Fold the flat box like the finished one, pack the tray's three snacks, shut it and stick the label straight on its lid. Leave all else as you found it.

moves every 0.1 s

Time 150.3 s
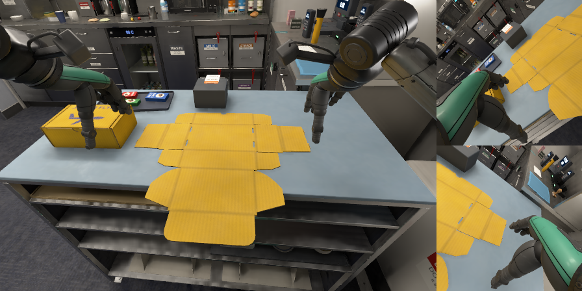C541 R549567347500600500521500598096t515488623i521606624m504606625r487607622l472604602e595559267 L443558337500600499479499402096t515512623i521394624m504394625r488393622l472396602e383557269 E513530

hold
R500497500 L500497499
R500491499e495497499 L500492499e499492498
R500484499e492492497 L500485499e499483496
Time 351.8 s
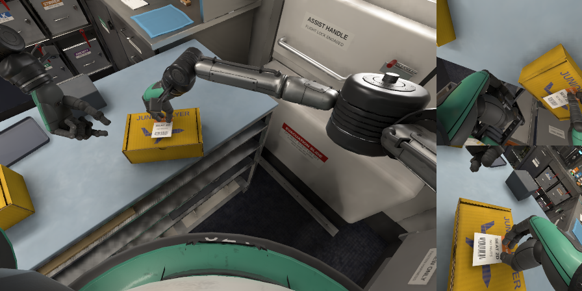C558 R459618348502600500409502542013t515533625i524560626m506560626r490540566l478539560e553556300 L428599326589542483545418536009t515470624i515436625m507457574r490460566l479461560e383512274 E504556

Ri501509502 L459479493t500503500i499497500
L465485494t500504500i500496500
L474490497
Rm501508503 L485495499
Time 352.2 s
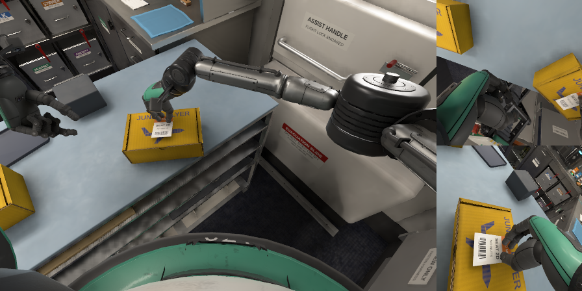C558 R459618349502600500409502542012t515533625i523560626m506560626r490540566l478539560e553556300 L416593324589542483545418536015t515474624i515432625m507457574r490460566l479461560e378514265 E504556

hold
hold
Ri502509501
hold
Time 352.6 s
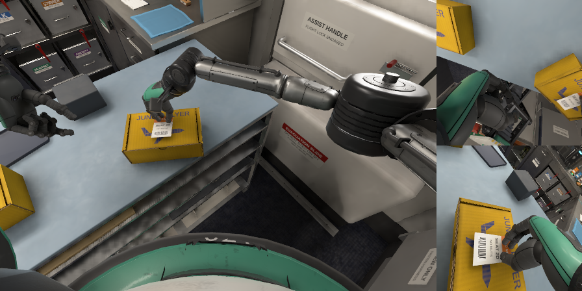C558 R459618348502600500409502542013t515533625i524561625m506560625r490540566l478539560e553556300 L415592323589542483545419536016t514475624i515431625m507457574r490460566l479461560e377514264 E504556

hold
Rm501508503
Rt500501500i501508502 L498501504
hold
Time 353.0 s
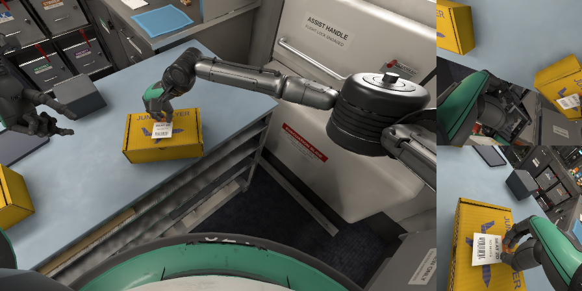C558 R459618349502600500409502542013t515533625i524561625m506560625r490540566l478539560e553556300 L415592324589542483545419536016t514475624i515431625m507457574r490460566l479461560e378514265 E504556

Ri501507502 L498501504
hold
L499501502
Rt499501500
Rm500508504
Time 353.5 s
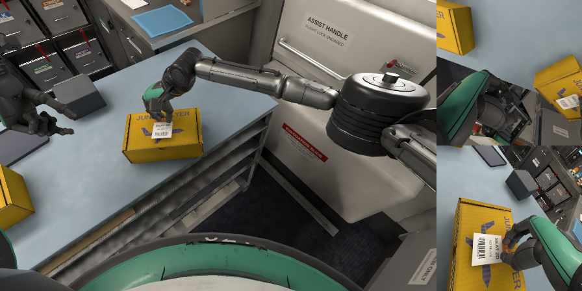C558 R459618348502600500409502542013t515533625i524561625m506560625r490540566l478539560e553556300 L414593324589542483545419536016t514475624i515431625m507457574r490460566l479461560e378514265 E504556

R501511496
R502511492t499500499i501506502
R502511487
R502511482t500499500i501504502m501506503
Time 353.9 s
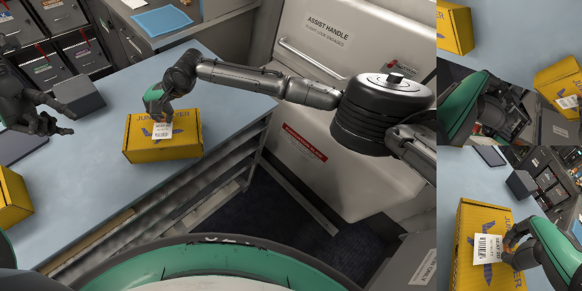C558 R460618347502600500410501543014t514534624i524563626m506562626r490540566l478539560e555556299 L415593324589542483545419536016t514475624i515431625m507457574r490460566l479461560e378514265 E504556

R502512479
R503512479i501501501
R503512479t501500500i501499500m501502501
R504512482i501498500m501501501
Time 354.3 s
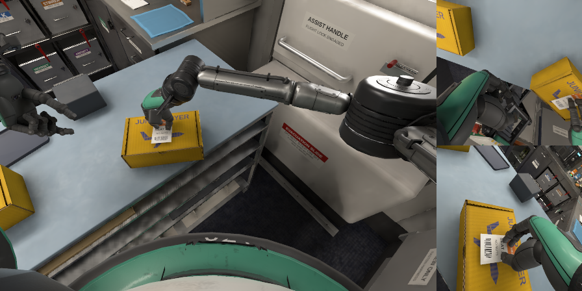C558 R460617340501600500410501543018t514533624i524566627m506565627r490540566l478539560e559557299 L415593324589542483545419536016t514475624i515431625m507457574r490460566l479461560e378514265 E504556

R503512484i501497499m501499501
R503512486i500496499m500499501
R503511489i500496498m500498500
Ri500496499
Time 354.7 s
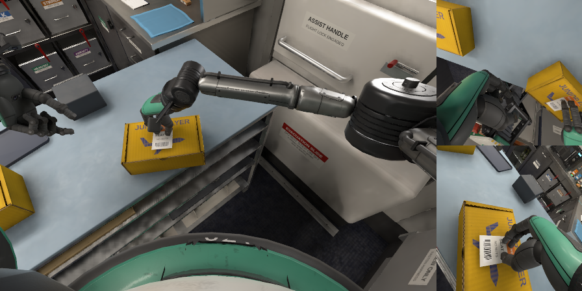C558 R461618336501600500410501543015t515533624i524563626m507563626r490540566l478539560e561558298 L415593324589542483545419536016t514475624i515431625m507457574r490460566l479461560e378514264 E504556

R503511495m500499500
Ri500497499
Rm500499500
hold
